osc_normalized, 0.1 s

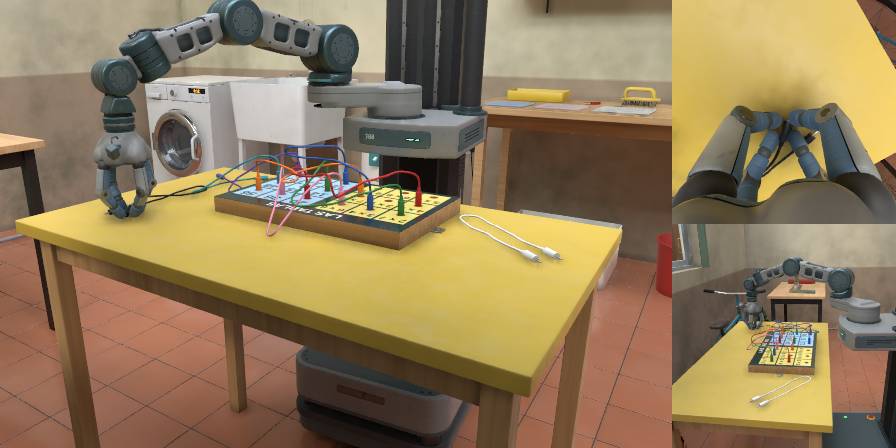R 632 -351 18, 0 0 -100, -13 -99 0, 18, tips 0 -17 157, 22 0 157, 0 20 158, -22 0 157. Base. Camera 1447 556 349, -84 -44 -31, -46 89 -1

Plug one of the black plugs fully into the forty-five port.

[-0.002, 0.000, 0.012, 0.000, 0.000, 0.000, 1.00, 0.000, 0.026, -0.009, -0.042, 0.000, -0.021, 0.000, -0.040, -0.020, 0.039, 0.000, -0.021, 0.000, 0.000, 0.000]
